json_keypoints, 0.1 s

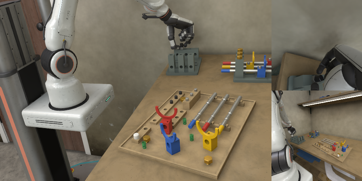R 443 512 69, 18 -13 -97, 53 85 -1, 15, tips 25 41 154, 24 93 157, 9 63 98, -14 58 86, -31 57 78. Base. Camera 766 -903 541, -36 83 -42, 93 34 -13
{"arm": {"points": [421.5, 527.5, 186.2, 433.9, 496.9, 69.5, 452.6, 527.0, 69.0], "thumb": [24.7, 40.9, 154.4], "index": [24.2, 92.7, 156.8], "middle": [9.2, 62.6, 97.8], "ring": [-14.2, 58.0, 85.7], "little": [-31.2, 57.4, 78.2]}, "base": [0.0, 0.0, 0.000]}

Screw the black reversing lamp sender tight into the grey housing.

{"arm": {"points": [421.1, 523.3, 185.5, 436.5, 495.9, 68.4, 450.8, 527.4, 68.0], "thumb": [24.8, 41.2, 154.5], "index": [24.2, 91.7, 156.8], "middle": [9.2, 61.5, 104.8], "ring": [-14.2, 56.0, 90.7], "little": [-30.2, 56.4, 83.3]}}
